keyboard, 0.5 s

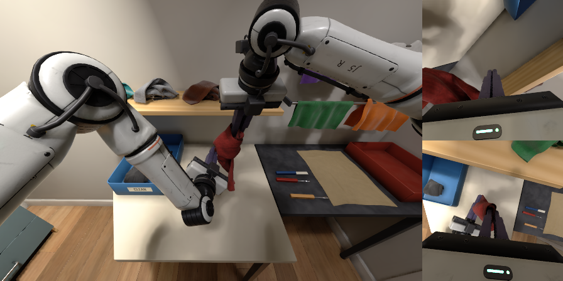R 78 235 348, -4 93 37, 100 0 9, 8. L 10 374 414, 16 15 98, -82 -54 22, 3. Base. Head 0 38. Camera 575, 0 61 79, 100 0 0

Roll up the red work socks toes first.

R> d2 r6 s2 x1 L> x3
